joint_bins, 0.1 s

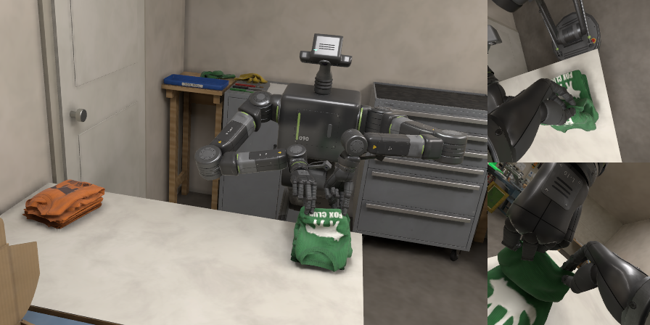R joints 67 24 -83 128 -7 -87 74, 463 33 903, 57 16 -81, 76 27 59, 2, tips 13 33 124, 25 48 125, 8 52 128, -10 43 56, -22 42 51. L joints 102 41 -91 116 94 -83 -80, 436 138 902, 57 15 -80, 70 42 58, 0, tips 17 -43 124, 24 -58 125, 1 -52 124, -10 -43 56, -22 -42 51. Torso joints 221. Base. Camera 1842 121 1590, -91 -20 -37, -24 97 7

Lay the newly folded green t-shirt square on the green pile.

125 130 125 130 122 129 129 1 128 128 128 128 128 128 128 128 128 128 128 128 128 128 128 127 128 126 133 123 129 133 0 128 128 128 128 128 128 128 128 128 128 128 128 128 128 128 128 128 128 128
